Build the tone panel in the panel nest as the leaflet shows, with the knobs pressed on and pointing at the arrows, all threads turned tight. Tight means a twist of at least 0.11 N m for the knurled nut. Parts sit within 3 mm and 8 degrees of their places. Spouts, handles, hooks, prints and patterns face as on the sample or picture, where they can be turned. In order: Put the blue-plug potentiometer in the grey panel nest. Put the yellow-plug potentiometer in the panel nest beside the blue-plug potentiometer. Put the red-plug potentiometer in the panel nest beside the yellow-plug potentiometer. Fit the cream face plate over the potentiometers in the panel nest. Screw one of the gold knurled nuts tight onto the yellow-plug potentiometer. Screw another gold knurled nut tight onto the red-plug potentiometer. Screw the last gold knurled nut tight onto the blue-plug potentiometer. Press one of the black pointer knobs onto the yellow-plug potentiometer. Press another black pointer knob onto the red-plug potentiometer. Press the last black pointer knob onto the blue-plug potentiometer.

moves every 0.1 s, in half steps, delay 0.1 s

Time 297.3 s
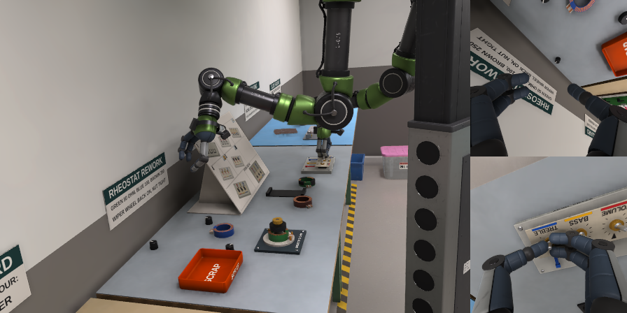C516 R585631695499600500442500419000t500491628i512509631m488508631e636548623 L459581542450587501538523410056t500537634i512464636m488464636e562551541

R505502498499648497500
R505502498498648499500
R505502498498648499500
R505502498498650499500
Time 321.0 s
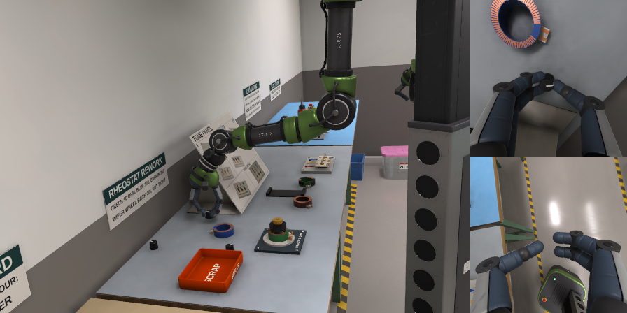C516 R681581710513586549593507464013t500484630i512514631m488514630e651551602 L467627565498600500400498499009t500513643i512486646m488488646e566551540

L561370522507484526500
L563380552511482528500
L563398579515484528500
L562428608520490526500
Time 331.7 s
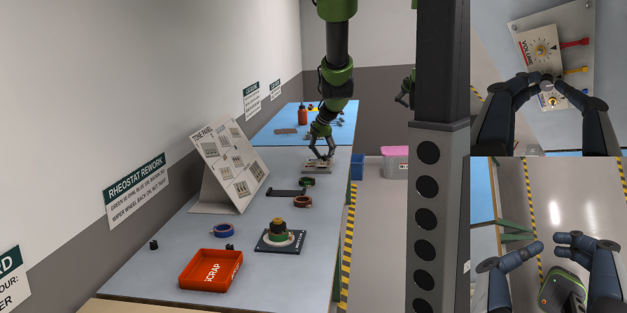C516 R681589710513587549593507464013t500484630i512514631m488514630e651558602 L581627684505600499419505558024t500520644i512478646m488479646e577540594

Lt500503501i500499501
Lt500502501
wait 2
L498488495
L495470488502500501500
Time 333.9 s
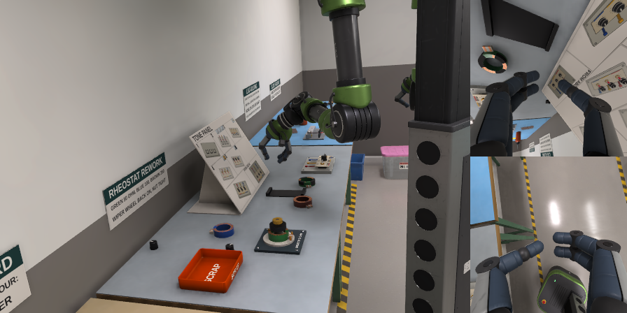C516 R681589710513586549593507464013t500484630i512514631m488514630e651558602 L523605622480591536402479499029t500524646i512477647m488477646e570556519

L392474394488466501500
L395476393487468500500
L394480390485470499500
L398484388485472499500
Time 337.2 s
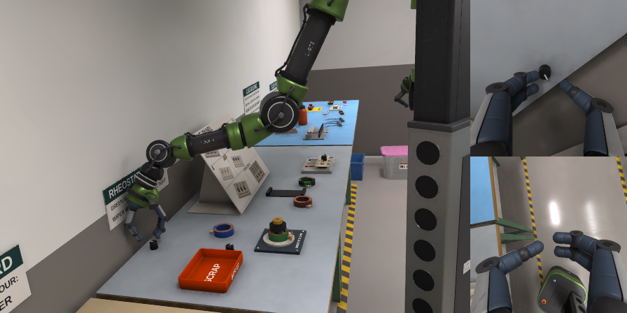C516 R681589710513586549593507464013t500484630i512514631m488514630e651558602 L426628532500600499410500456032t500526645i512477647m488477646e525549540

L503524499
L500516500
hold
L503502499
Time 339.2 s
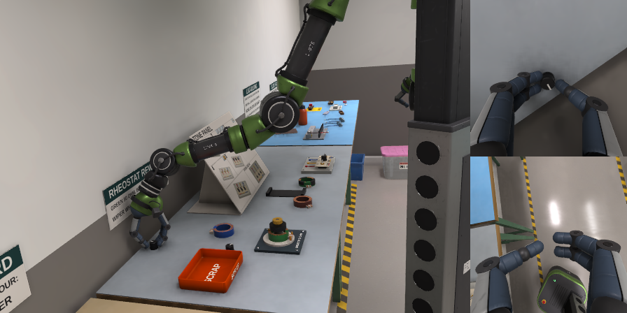C516 R681589710513586549593507464013t500484630i512514631m488514630e651558602 L427634531500600499410499457019t500518645i512483647m488482646e525549540

L510478503500500504500t500501500i500501500m500504500
L521458511502498510500t500501500m500504500
L549440532503492526500m500504500
L579432551506488541500m500504500
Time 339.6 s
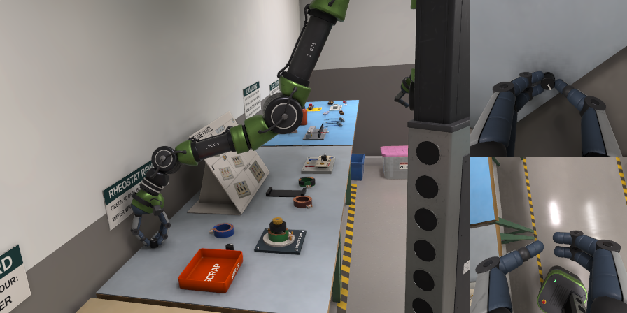C516 R681589710513586549593506464013t500484630i512514631m488514630e651558602 L428631532498600500410498456015t500518646i512484647m488486646e529551540

L606432569508486551500m500504500
L618432577511484553500m500505500
L620434581515484546500m500505500
L617434584517484533500t500499499i500502499m500501499
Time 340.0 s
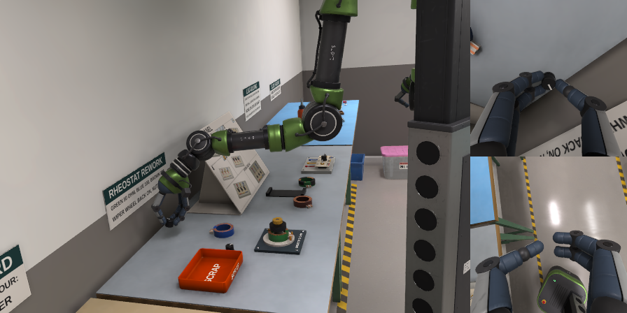C516 R681589710513586549593506464013t500484630i512514631m488514630e651558602 L443620542472596502417477449014t500518646i512484647m488490647e558558541

L612434584517484520500t500490496i500508497m500506497
L608434584516484508500t500481492i500514494m500512494
L609438586514484498500t500476488i500518492m500517491
L610444589513486491500t500479490
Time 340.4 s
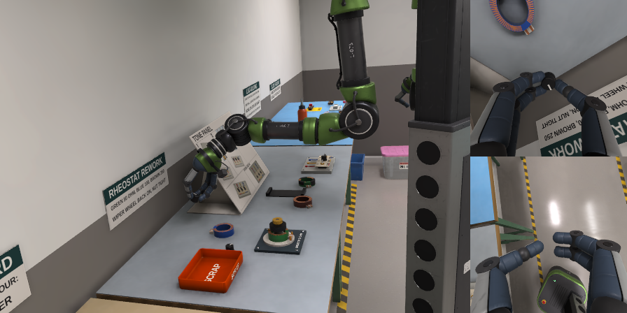C516 R681589710513586549593507464013t500484630i512514631m488514630e651558602 L462608557457590506427469439010t500516645i512486646m488491646e580557535

L608462597513494488500i500519492m500518491
L607484603515502488500
L604512604518510491500
L603534602521516497500
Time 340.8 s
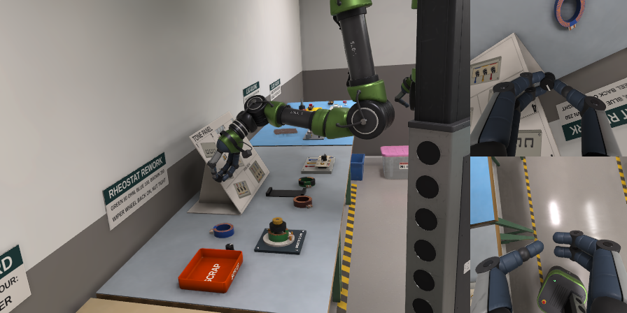C516 R681589710513586549593507464013t500484630i512514631m488514630e651558602 L482601576462591512428479434009t500514644i512486646m488491646e583556525

L596548589521522502500
L589552576521524504500
L570544558516520504500
L551532541514514503500
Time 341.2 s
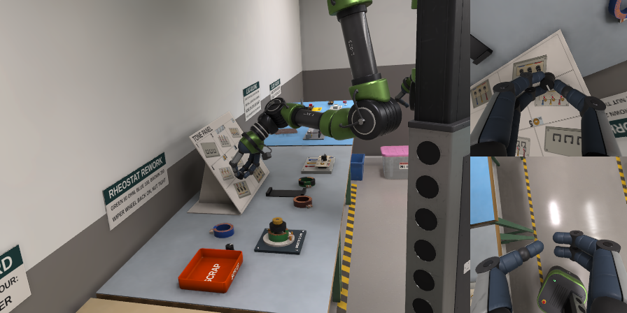C516 R681589710513586549593507464013t500484630i512514631m488514630e651558602 L496607590462589525422484439009t500514644i512486646m488491646e583554518

L529520523508508502500
Lt500487495i500515494m500514493
L504502502t500488496i500514495m500513494
hold
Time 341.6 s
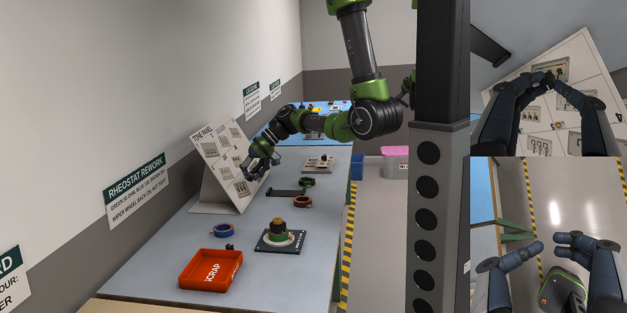C516 R681589710513586549593507464013t500484630i512514631m488514630e651558602 L503611596463587532419486443009t500514644i512486646m488491646e581554514

Lt500487495
L501500498
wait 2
L499502497
hold
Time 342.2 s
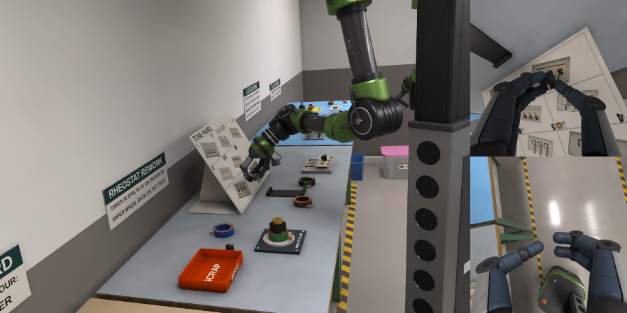C516 R681589710513586549593507464013t500484630i512514631m488514630e651558602 L503611596463587533419486443009t500515645i512486646m488491646e581553514

hold
hold
R501498498 L500498500
R501488498e500490500 L500488500e500490500
R501472498e500474500 L500472500e500474500
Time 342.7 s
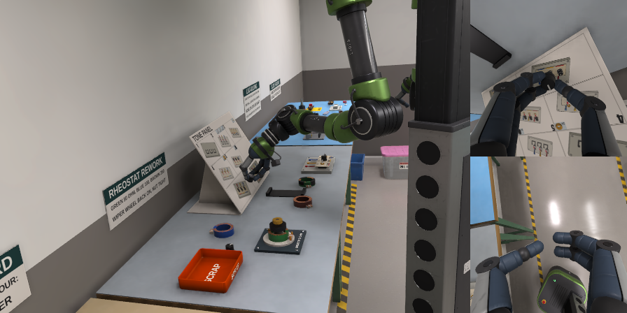C516 R681589710513586549593507464013t500484630i512514631m488514630e651558602 L503612596463587532419486444009t500515645i512486646m488491646e581553514

R500458500e500460500 L501460498e501458498
R501456498e500456500 L501458498e501456498
R499468497e500468500 L501470498e501466498
hold
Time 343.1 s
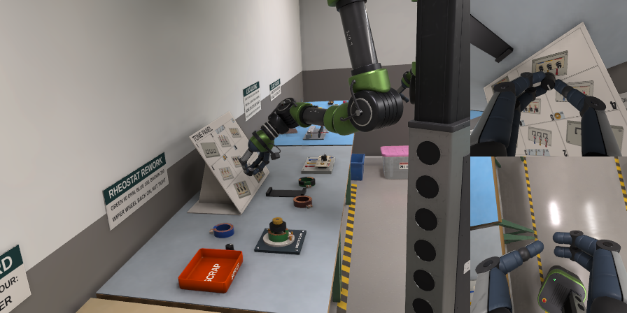C516 R681582710513586549593507464013t500484630i512514631m488514630e651553602 L503605596463587533419486444009t500515645i512486646m488491646e581548514

hold
hold
B500499500
B500491501
L501498498 B499477503
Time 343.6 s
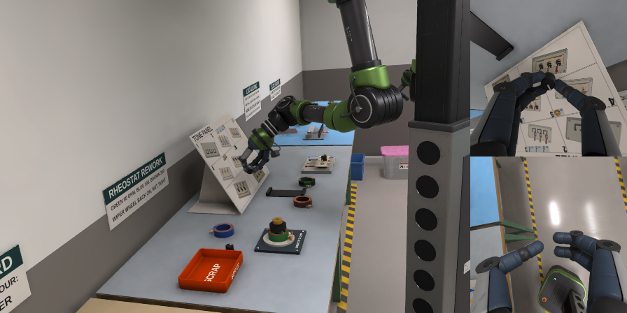C516 R681581710513586549593506464013t500484630i512514631m488514630e652551602 L503605596463587533419487443009t500515645i512486646m488491646e582546515

B498463504
B498454505
B498454505
B499461505
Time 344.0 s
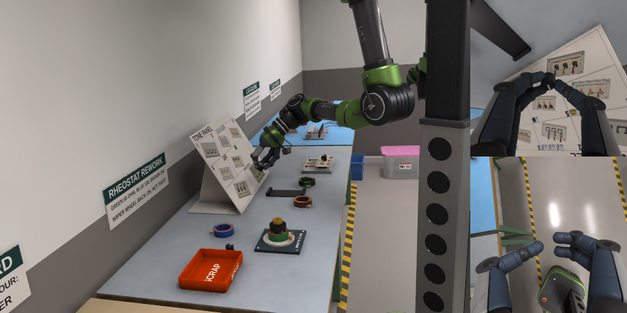C516 R692581719512586549593507465013t500484630i512514631m488514630e661551610 L515604603463587532419487443009t500515645i512486646m488491646e592546521

B499475503
hold
R482488487
hold
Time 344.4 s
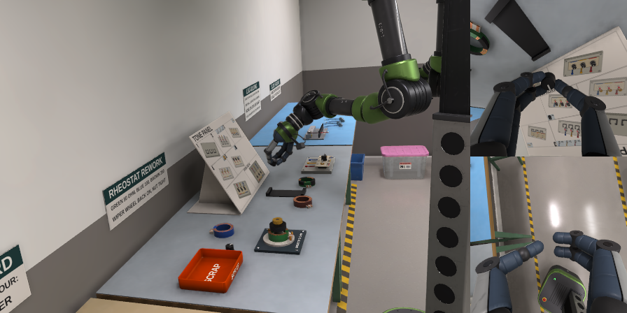C516 R700582726511587548594507466013t500484630i512514631m488514630e670551616 L523604609462587531420486442009t500515645i512486646m488491646e603546528

hold
hold
hold
hold
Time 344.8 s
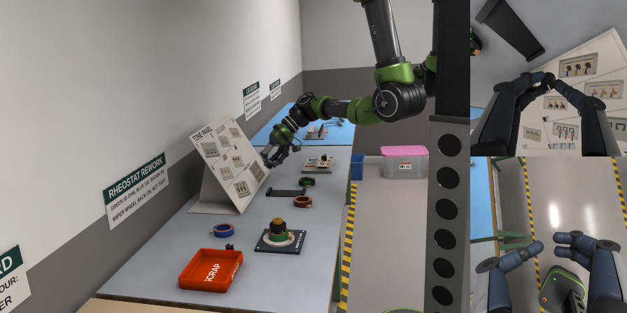C516 R697581724512586549594506466013t500484630i512514631m488514630e670551616 L521605607462587532420487442009t500515645i512486646m488491646e602546527

hold
hold
hold
hold
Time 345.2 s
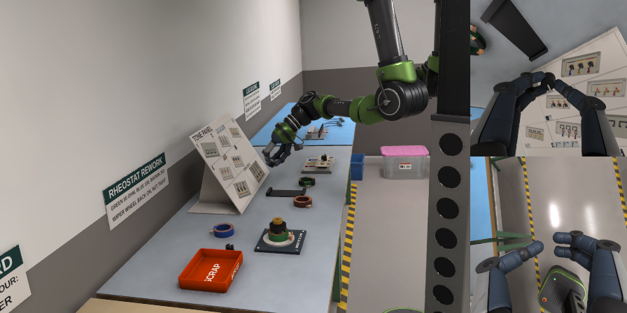C516 R698581725512587549594507466013t500484630i512514631m488514630e670551616 L522604608462587532420486442009t500515645i512486646m488491646e602546527

hold
L518502518501500494500
L537506539501500489500
L561514566505500482500
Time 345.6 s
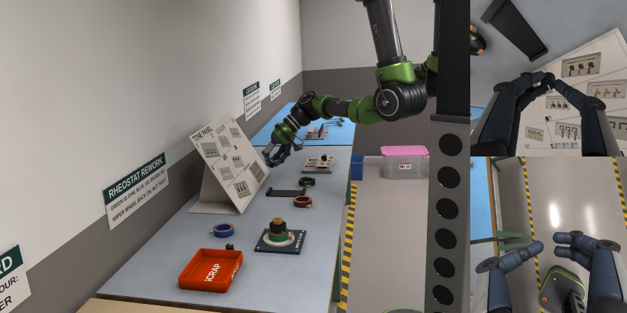C516 R698581725512586549594507466013t500484630i512514631m488514630e670551616 L523605609464587532420488442009t500515645i512486646m488491646e602546528

L578520584508500479500
L592524598512500477500i500515493m500514493
L599524606512500477500t500484493i500516492m500516492
L602524608512500477500t500481492i500518492m500518491
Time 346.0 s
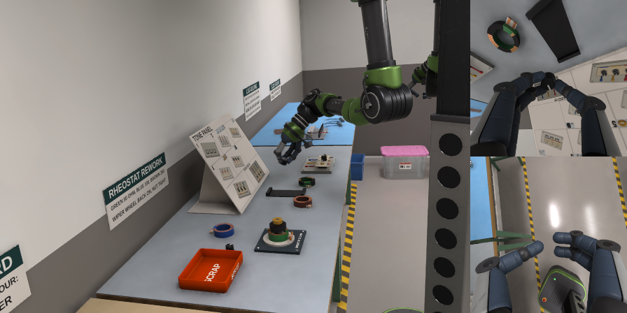C516 R698581725512586549594507466013t500484630i512514631m488514630e670551616 L538609626475589537419501441009t500516645i512487646m488491646e592549534

L605524611511500479500t500480491i500518492
L605524611506500479500
L604524613497498479500
L601524614483498476500
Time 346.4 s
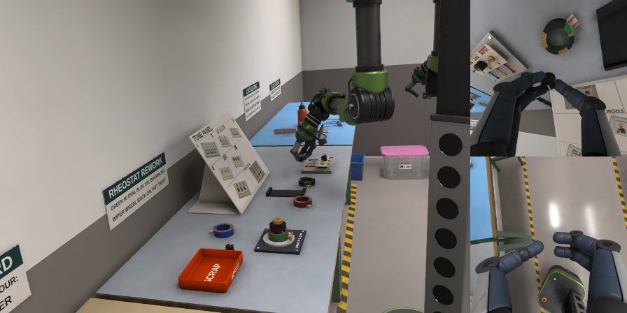C516 R698581725512586549594507466013t500484630i512514631m488514630e670551616 L554612643484590541420512441009t500515645i512487646m488491646e588551543

L598524617468496475500
L592522611454496475500
L581520601449498477500
L561516578456498480500
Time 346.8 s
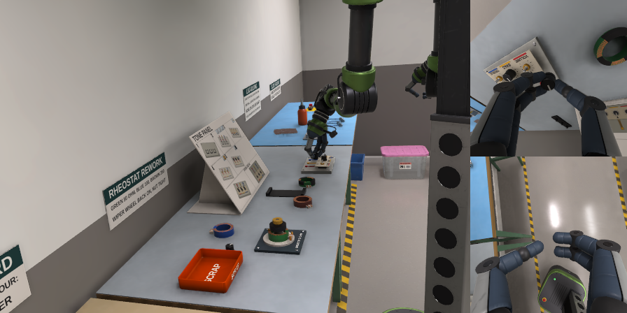C516 R698581725512587549594507466013t500484630i512514631m488514630e670551616 L572618665498598519424510436009t500515645i512487646m488491646e586547580

L543514553467498486500
L523508525481500493500
L510502507491500495500
Lt500483493i500516493m500517492
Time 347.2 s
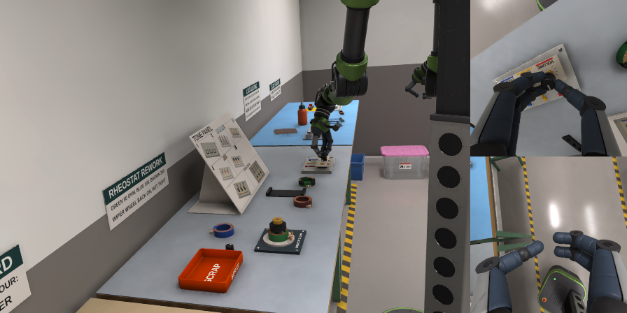C516 R698582726512587549594507466013t500484630i512514631m488514630e670551616 L578620672504600504424505435009t500515645i512487646m488491646e587540597

Lt500487496i500513495m500513494
hold
Lt500487495
hold
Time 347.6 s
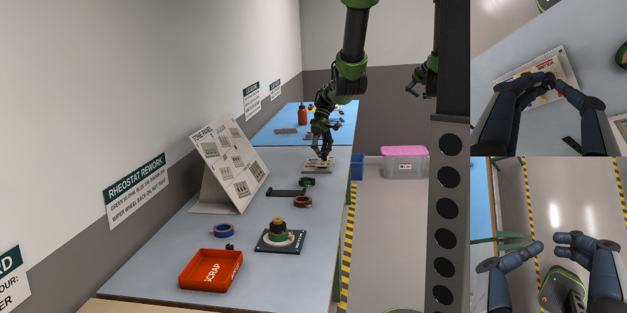C516 R698581725512586549594507466013t500484630i512514631m488514630e670551616 L578620672504600503425506435010t500516645i512487646m488492646e587540598

hold
hold
hold
L496504498503494508500
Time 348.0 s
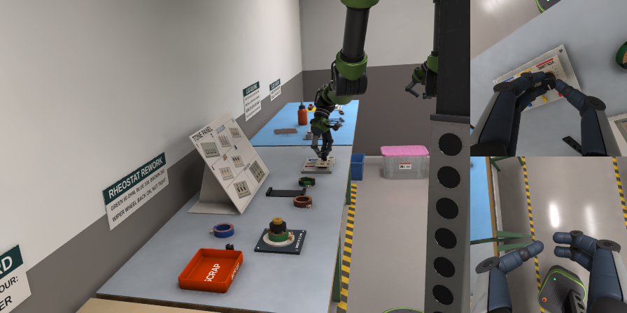C516 R698581725512587549594507466013t500484630i512514631m488514630e670551616 L578620672504600503425506435010t500516645i512487646m488492646e587540598

L494512499504488513500
L496520500504488513500
L496524498
L499522497
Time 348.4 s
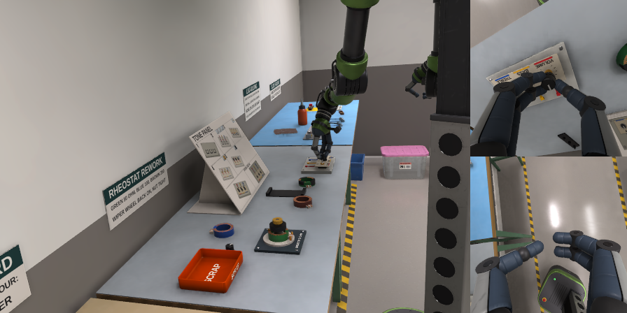C516 R698581725512587549594507466013t500484630i512514631m488514630e670551616 L577622672498600505428502431010t500516645i512487646m488492646e588539599

L499518497
L499512497
Lt500485494m500514493
Lt500486495m500513494
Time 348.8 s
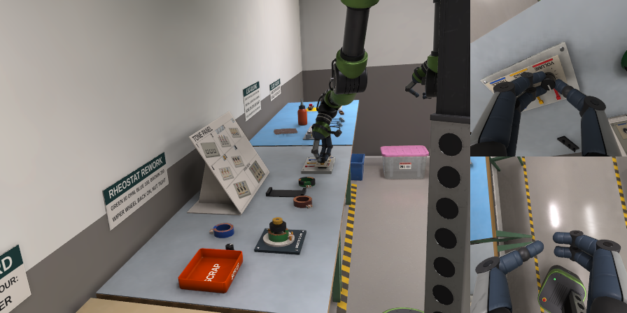C516 R698581725512587549594507466013t500484630i512514631m488514630e670551616 L577625672497600505428502430010t500516645i512487646m488491646e588538601

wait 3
L500498496
hold
hold
L503506495
L503516495
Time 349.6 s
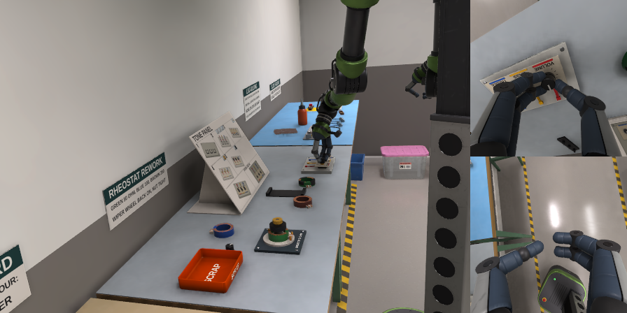C516 R698581725512587549594507466013t500484630i512514631m488514630e670551616 L577625672497600506428502430010t500516645i512487646m488491646e588538601

L504524493
L503528490t500484493i500514494m500515492
L501532489t500482492i500515494m500516492
L500536487t500478489i500516494
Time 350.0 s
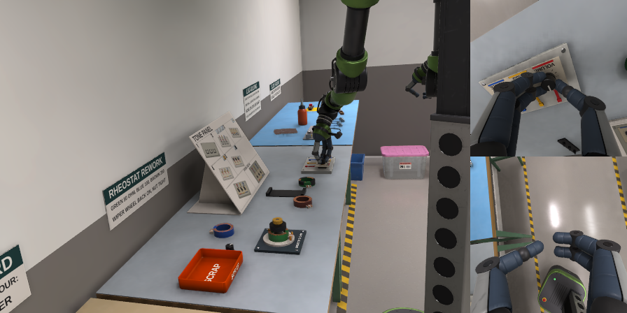C516 R698581725512586549594507466013t500484630i512514631m488514630e670551616 L577627672497600506428502430009t500516645i512488645m488492645e588537602

hold
L498532486
L499518488
L499504493
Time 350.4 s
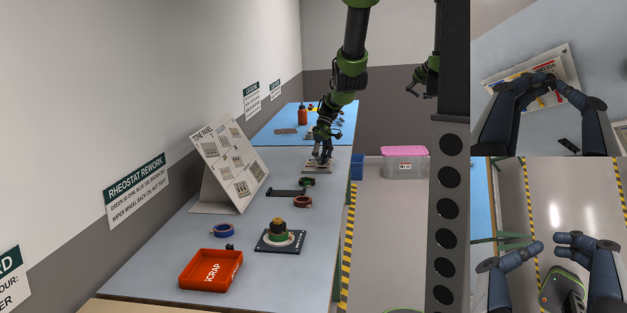C516 R698581725512586549594507466013t500484630i512514631m488514630e670551616 L577627672497600507428503430009t500516644i512488644m488492645e588537602

L499502493
hold
hold
hold
